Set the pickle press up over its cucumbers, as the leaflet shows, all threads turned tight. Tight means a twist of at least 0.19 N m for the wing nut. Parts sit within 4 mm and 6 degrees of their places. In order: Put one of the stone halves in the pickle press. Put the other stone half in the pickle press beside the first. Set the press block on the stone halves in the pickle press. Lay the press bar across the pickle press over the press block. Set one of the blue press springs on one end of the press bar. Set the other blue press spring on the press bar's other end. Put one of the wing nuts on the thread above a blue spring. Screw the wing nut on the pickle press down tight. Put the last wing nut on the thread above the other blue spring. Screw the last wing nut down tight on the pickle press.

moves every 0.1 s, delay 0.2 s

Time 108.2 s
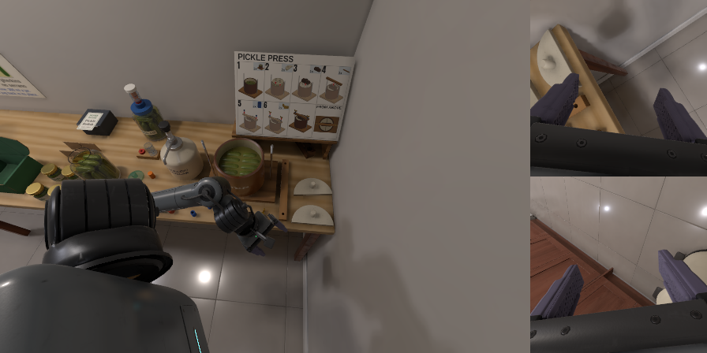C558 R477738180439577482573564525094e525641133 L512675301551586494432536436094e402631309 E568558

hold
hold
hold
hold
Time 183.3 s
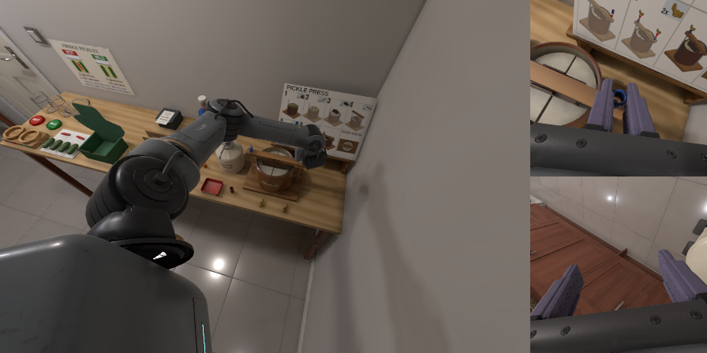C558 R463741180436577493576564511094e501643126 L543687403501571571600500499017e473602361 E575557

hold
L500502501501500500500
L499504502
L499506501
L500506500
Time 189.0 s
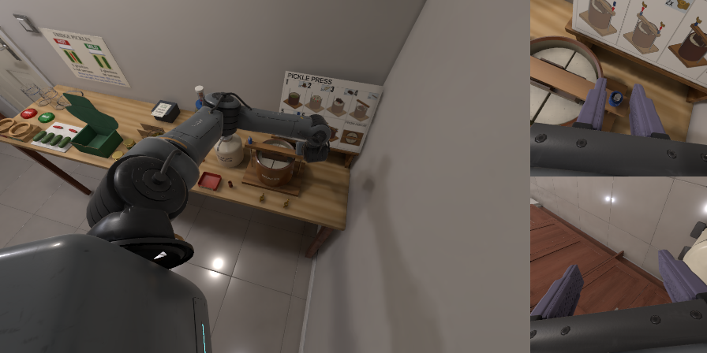C557 R463742174436577493576564511094e501645119 L542677395501570571600500499031e471600356 E575557

hold
hold
L497491495
L495483490
L495488488
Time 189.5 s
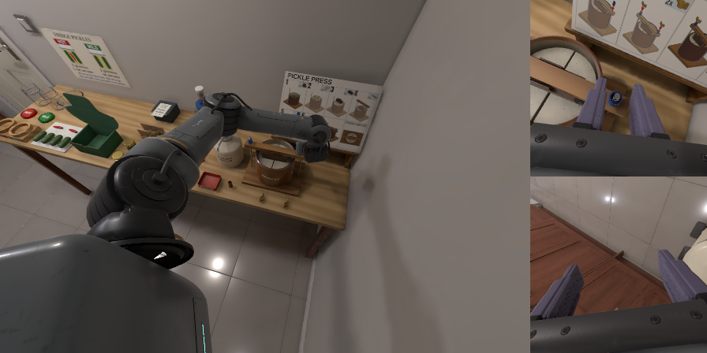C557 R463742174436577493576564511094e501645120 L542677395501570571600500499031e472600356 E575557

L496498488
L496502487
L498502486e509495500
L498503486e515481504
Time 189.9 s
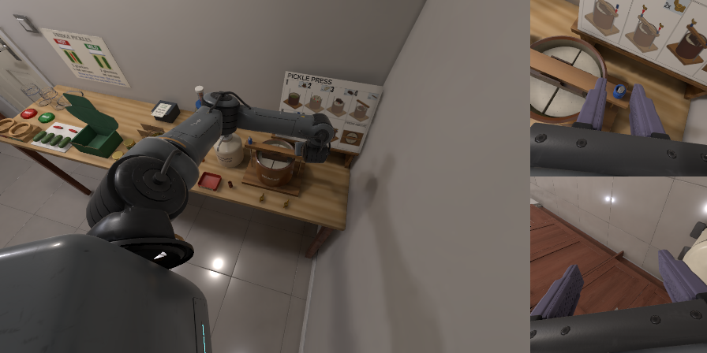C557 R463742174436577493576564511094e501645120 L540672390501570571600500499031e471600357 E575557

L497504488499498500514e520473504
L495506491498495500500e526470501
L494507494498492500500e528473498
L493507496498491501500e523483496
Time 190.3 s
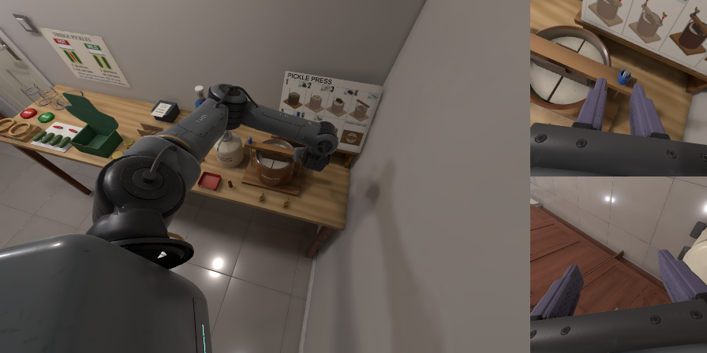C557 R463742174436577493576564511094e501645119 L539674384501570571600500499031e477593358 E575557

L494507494498491501500e519491495
L495508492497491500500e518493494
L494510491496486499500e521494492
L492514488494478499500e527496488
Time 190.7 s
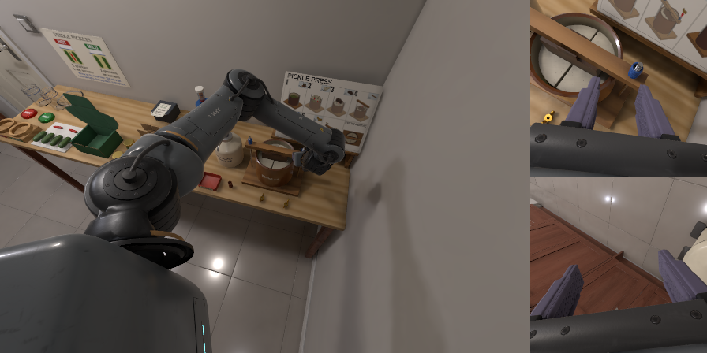C557 R463742174436577493576564511094e501645120 L537677382492573568599500512045e487585356 E575557

L492517485493472498500e527499486
L492518485492469496500e523501487
L491518486492468495500e519500489
L492517487493467494500e513504492
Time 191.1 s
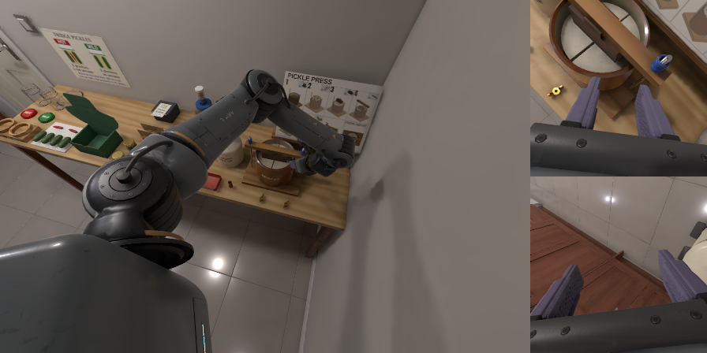C557 R463742174436577493576564511094e501645120 L534683377474578557591499542045e498583351 E575557

L494518486493465493500
L495519486493464492500
L495519487495462490500
L496520487497460489500
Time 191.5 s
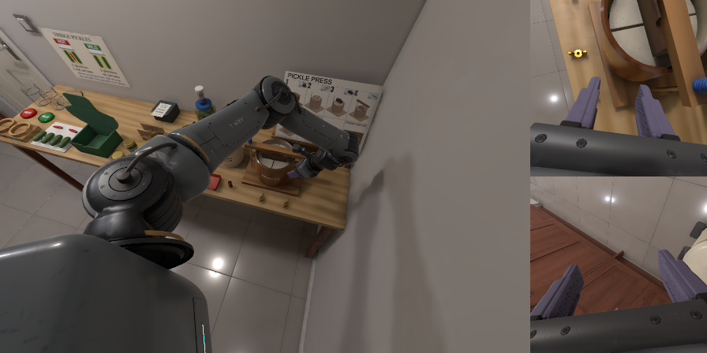C557 R463742174436577493576564511094e501645119 L530691370459586530558499582045e503585348 E575557

L496521487498457488500
L498523488500455487500
L498524490503453487500
L499525490505452487500
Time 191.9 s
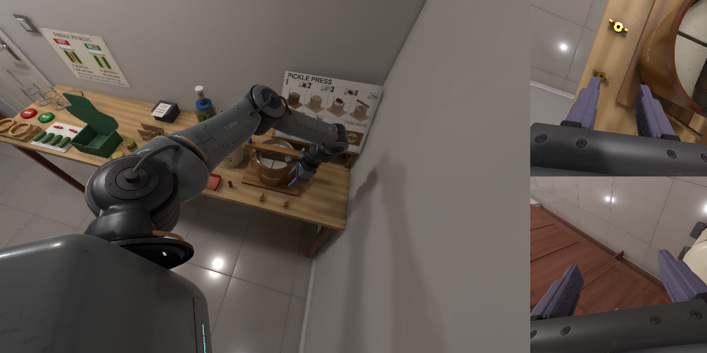C557 R463742174436577493576564511094e501645119 L529700364465594500499499600045e496592350 E575557

L499526491507452488500
L498528492509453490500
L498531493509457492500e478511502
L497533494509462494500e488513498
